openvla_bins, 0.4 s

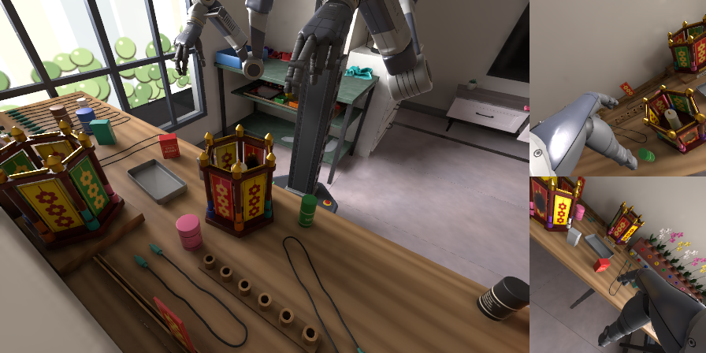R -264 -403 914, -4 77 64, -47 55 -69, 96, tips 15 -12 123, 24 105 124, 6 106 125, -10 40 66, -22 39 59. L 78 -183 487, -14 83 54, 49 -42 76, 96, tips 15 12 123, 23 -106 124, 6 -106 125, -10 -40 66, -21 -39 59. Base. Camera 1307, 4 -77 -64

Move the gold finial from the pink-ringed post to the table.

128 128 128 128 128 128 255 128 128 128 128 128 128 128 128 128 128 128 128 128 128 128 159 148 141 144 132 114 255 128 128 128 128 128 128 128 128 128 128 128 128 128 128 128 128 128 128
